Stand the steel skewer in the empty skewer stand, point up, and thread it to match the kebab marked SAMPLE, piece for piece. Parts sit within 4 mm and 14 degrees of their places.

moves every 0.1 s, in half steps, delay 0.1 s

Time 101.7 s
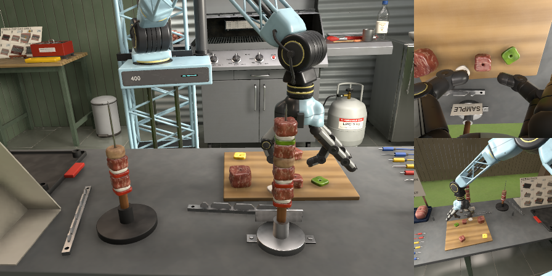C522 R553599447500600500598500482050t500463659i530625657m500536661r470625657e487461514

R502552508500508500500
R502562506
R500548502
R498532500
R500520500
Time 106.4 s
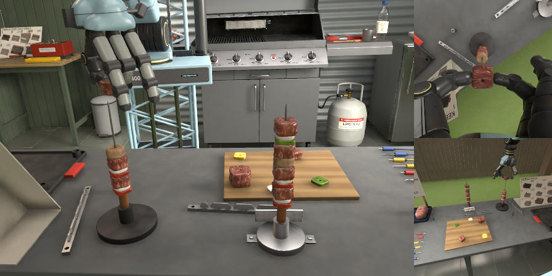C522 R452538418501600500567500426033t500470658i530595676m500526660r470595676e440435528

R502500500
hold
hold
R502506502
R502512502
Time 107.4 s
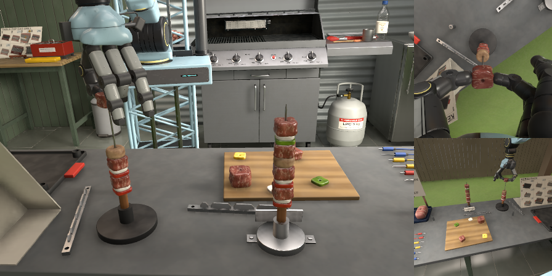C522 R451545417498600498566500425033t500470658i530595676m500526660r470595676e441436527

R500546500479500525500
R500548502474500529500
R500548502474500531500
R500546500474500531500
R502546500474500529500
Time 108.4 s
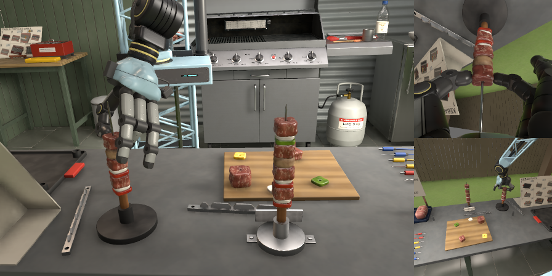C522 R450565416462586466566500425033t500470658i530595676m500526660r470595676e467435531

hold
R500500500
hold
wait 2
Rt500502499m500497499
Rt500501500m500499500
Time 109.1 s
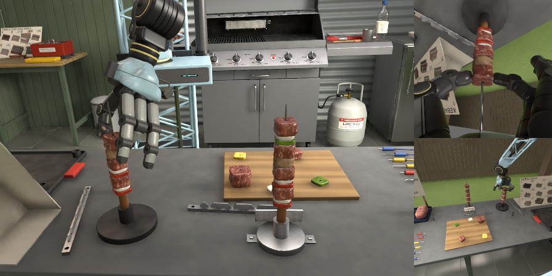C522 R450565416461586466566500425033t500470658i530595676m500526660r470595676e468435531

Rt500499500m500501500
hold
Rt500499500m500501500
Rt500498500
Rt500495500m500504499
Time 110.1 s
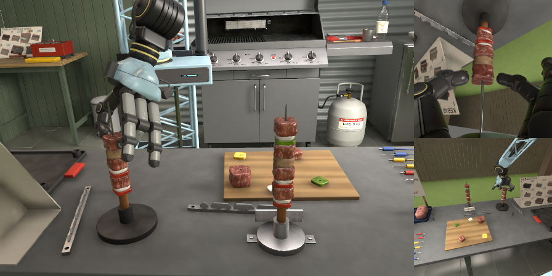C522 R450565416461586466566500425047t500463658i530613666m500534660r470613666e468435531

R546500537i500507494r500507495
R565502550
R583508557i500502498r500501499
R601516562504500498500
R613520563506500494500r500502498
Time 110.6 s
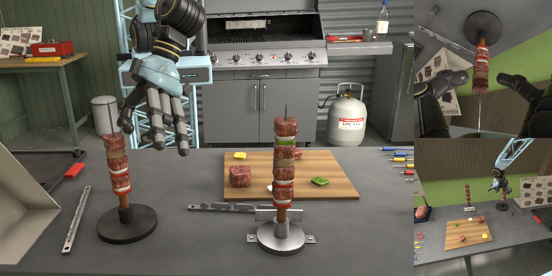C522 R463566426462586466566500425048t500463658i530624658m500534660r470623659e474432537

R617524557511500491500
R619530553513500487500r500503497
R622536545515502485500
R622538539515504483500
R624538533515506483500
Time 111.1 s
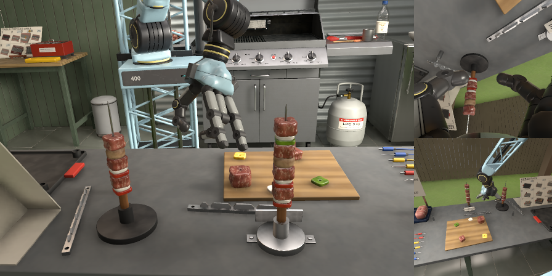C522 R494573441469591473566500425048t500463658i530625657m500534660r470622659e482433540

R625540529513508483500
R625542523513510483500
R627544517513510481500
R625544513513510481500e525550455
R626544509513510483500
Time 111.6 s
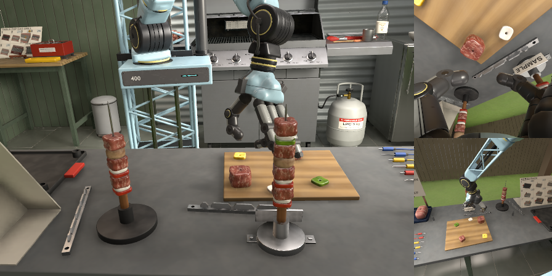C522 R527584448481597486560500420048t500463658i530625657m500534660r470622659e491442533

R624544505513508483500
R620542501511508481500
R608536496509508482500
R591530493507508484500
R573524492505506486500
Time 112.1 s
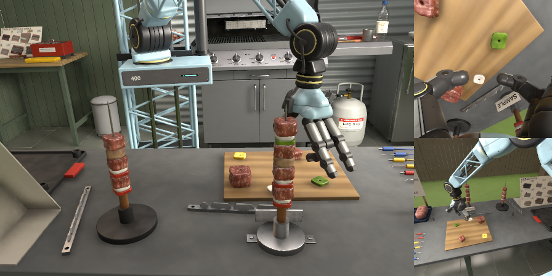C522 R558595450493600497554501416048t500463658i530625657m500534660r470622659e500458523

R550516493505504490500
R524506495
R506502496
hold
hold
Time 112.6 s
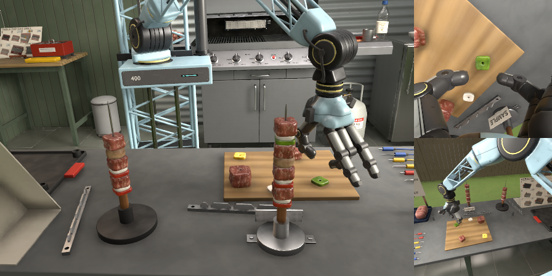C522 R570599449499600501551501414048t500463658i530625657m500534660r470622659e503465519

hold
R500528500500498498500
R500556500500496498500
R500566498
R502550498
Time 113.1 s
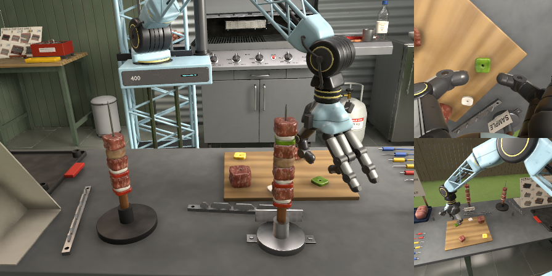C522 R570604449500600501552500415048t500463658i530625657m500534660r470622659e504468517

R500532500498500500500
R500522500
R500510502
hold
hold
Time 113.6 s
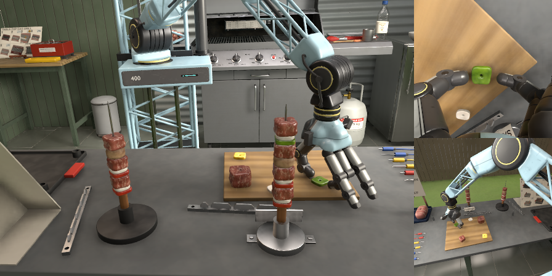C522 R570613449500600500553500415048t500463658i530625657m500534660r470622659e506473515

hold
Rt500501500m500498500r500502498
Rt500504500m500495500
hold
Rm500495500r500503497
Rt500504500m500495500
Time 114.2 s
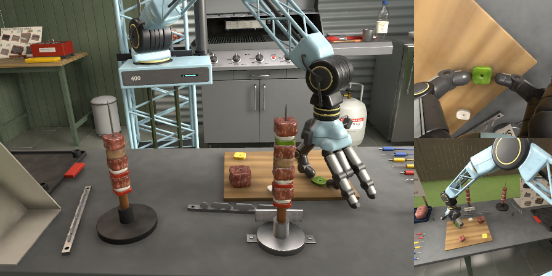C522 R570613449500600500553500415039t500466658i530625657m500529660r470621660e506473515

Rt500506500m500495500
Rm500495500
Rt500504500m500495500
Rt500503500m500495500
Rt500499499m500499499
Rt500501498i500496503m500496498r500502498
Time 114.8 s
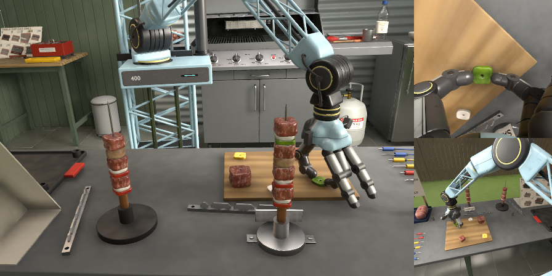C522 R570613449500600500553500415028t500471658i530625657m500523660r470621661e506473515

Ri500493506r500498502
R498498500t500504499i500492506m500495499r500496503
R498490500i500492506m500494498r500494505
R498480500t500505499i500492506r500493505
R490464501i500492505r500492506
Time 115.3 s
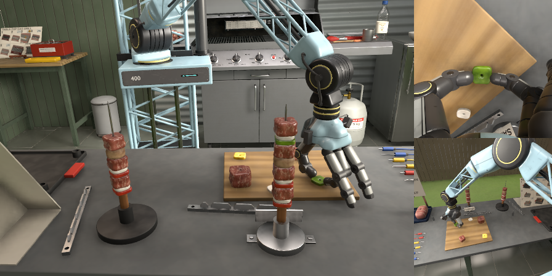C522 R570612449500600500553500415028t500471658i530615664m500522660r470615665e505472515

R474454504i500492505m500494498r500493504
R450444505i500492505r500495503
R427442508500498500500i500492505r500497502
R406436505500496500500i500492504r500494503
R390432504502494500500i500491504r500495503
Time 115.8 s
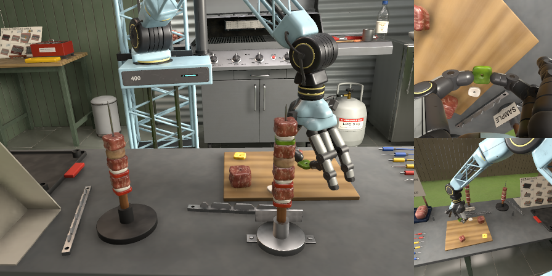C522 R558599450500600499553499415027t500472658i530603672m500522660r470607671e498461519

R382430499
R380430495502496502500i500496502r500497502
R382430489502494502500
R383428485502494502500m500493497r500499500
R383428479502496502500
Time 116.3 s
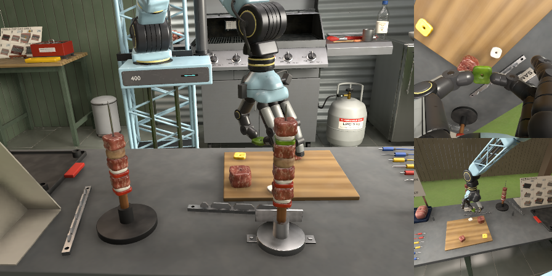C522 R528581449500600500557499418027t500472658i530595676m500522660r470600675e478443525

R383428477500496502500
R385428473500494500500r500497501
R386426469
R388428465502496502500r500496502
R390430462502496502500
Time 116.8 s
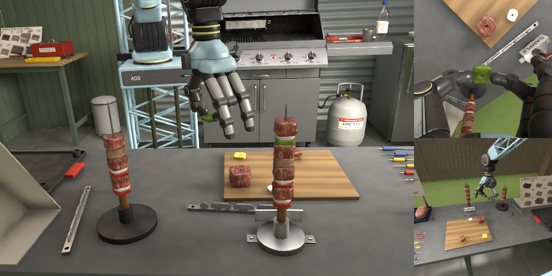C522 R498562442501600499561499420027t500472658i530594676m500522660r470597675e460432533

R390430456502494502500
R389432451
R391438446500496500500
R393446442500496500500
R401458442500496500500
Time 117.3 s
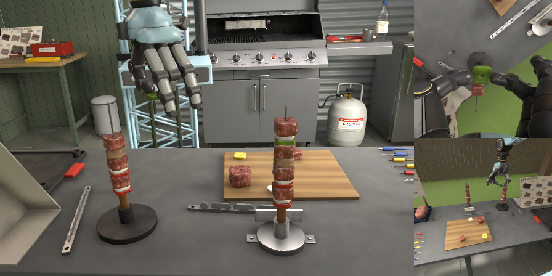C522 R470544430500600500564500423027t500472658i530594676m500522660r470596676e447430535

R415472445500496502500
R435484450
R450494459500498500500
R471500476
hold
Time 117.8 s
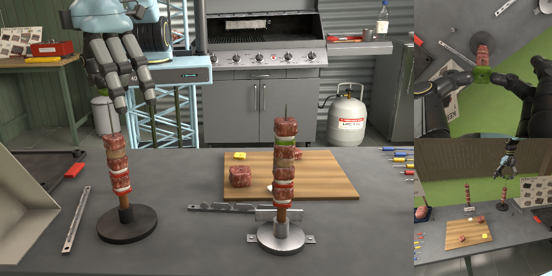C522 R452539417501600501566500425027t500472658i530594676m500522660r470596676e439435528

hold
hold
R500506498
R502512498
R502518498
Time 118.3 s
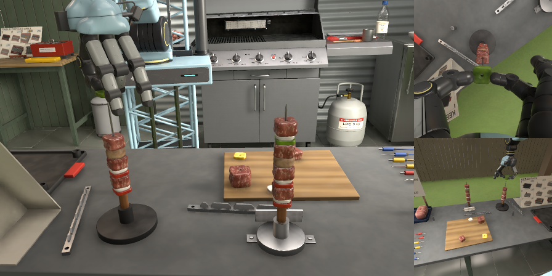C522 R451540417500600500566500425027t500472658i530594676m500522660r470596676e439436527

R500524500
R500536500
R500548500
R500560500e491516483
R498564500
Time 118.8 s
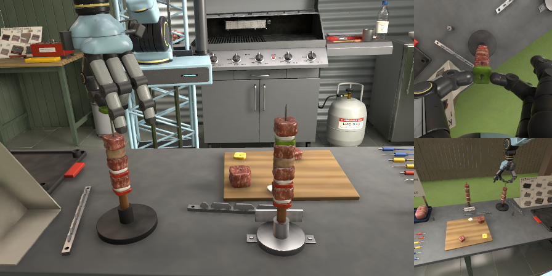C522 R452551417500600500566500425027t500472658i530594676m500522660r470596676e438439524

R498556500
R500540500
R502520500
hold
hold
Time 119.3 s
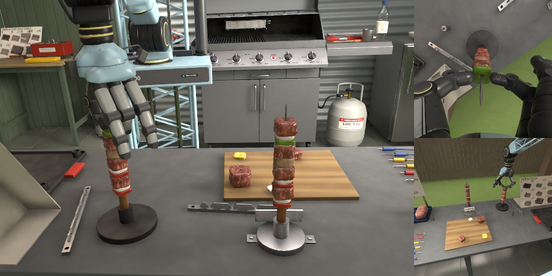C522 R451560416500600500566500425027t500472658i530594676m500522660r470596676e437442521

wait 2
Rt500502499m500497499
Rt500500499m500499500
Rt500499500m500501500
hold
Rt500498500m500502500
